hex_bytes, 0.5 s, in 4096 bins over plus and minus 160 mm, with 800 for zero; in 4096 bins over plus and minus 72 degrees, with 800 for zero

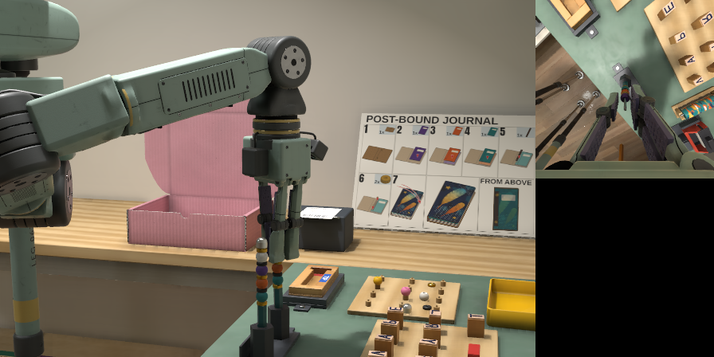R 11 234 985, 0 100 0, 63 0 -78, 20. Camera 369, 0 14 99, 100 0 0

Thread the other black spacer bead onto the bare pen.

83780A55E7FE80380FD61
